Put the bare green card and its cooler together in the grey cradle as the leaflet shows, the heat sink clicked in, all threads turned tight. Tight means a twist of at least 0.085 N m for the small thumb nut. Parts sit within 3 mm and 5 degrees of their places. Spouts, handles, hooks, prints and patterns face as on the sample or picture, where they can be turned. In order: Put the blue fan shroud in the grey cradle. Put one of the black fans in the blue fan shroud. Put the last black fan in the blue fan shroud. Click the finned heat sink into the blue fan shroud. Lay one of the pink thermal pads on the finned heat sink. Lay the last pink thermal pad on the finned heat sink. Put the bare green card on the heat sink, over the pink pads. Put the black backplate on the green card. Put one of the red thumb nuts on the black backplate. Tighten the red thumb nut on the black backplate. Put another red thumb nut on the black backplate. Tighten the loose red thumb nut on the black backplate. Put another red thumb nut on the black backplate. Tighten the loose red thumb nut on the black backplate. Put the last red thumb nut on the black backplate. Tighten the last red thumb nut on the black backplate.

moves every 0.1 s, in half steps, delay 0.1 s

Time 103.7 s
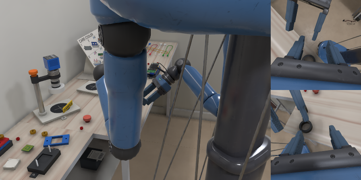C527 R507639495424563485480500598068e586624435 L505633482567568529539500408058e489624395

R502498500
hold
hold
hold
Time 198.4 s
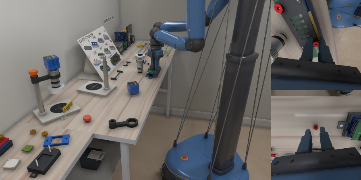C527 R538653674500600500492500400024e610577645 L528651619500600500569500428019e576590555

hold
hold
hold
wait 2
L500500500500544500500
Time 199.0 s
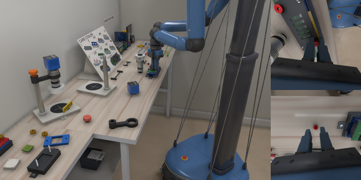C527 R538653674500600500492500400024e610577645 L528651619500600500569500428013e576590555

L500500500500586500500
L500500500500598500500
L500500500500600500500
L500500500500600500500
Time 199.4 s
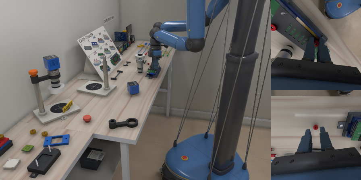C527 R538653674500600500492500400024e610577645 L528651619500600500505500400013e576590555

L500500500500600500500
L500500500500600500500
L500500500500600500500
L500500500500600500500
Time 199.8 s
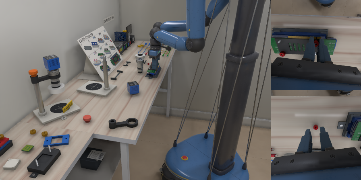C527 R538653674500600500492500400024e610577645 L528651619500600500442500418013e576590555

L500500500500600500500
L500500500500600500500
L500500500500600500500
L500500500500602500500
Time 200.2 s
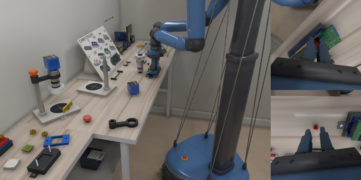C527 R538653674500600500492500400024e610577645 L528651619500600500402500481013e576590555

L500500500500602500500
L500500500500600500500
L500500500500600500500
L500500500500602500500
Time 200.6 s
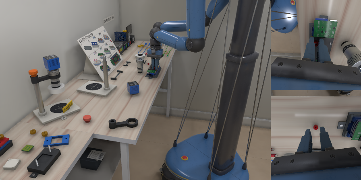C527 R538653674500600500492500400024e610577645 L528651619500600500417500555012e576590555

L500500500500602500500
L500500500500602500500
L500500500500596500500
L500500500500560500500
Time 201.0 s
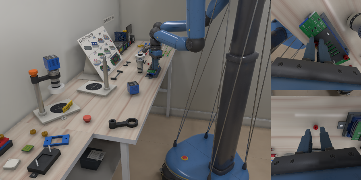C527 R538653674500600500492500400024e610577645 L528651619500600500477500597013e576590555

L500500500500522500500
hold
hold
L500500500500518500500
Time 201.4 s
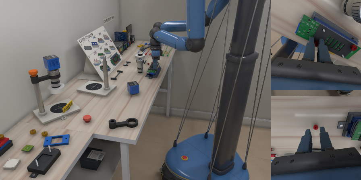C527 R538653674500600500492500400024e610577645 L528651619500600500495500600013e576590555

L500500500500536500500
L500500500500526500500
hold
hold
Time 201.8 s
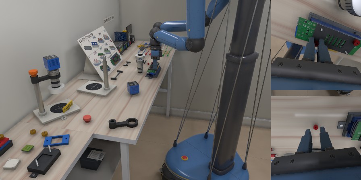C527 R538653674500600500492500400024e610577645 L528651619500600500512500599012e576590555

L502500500500500500510
L502500500500500500508
hold
hold
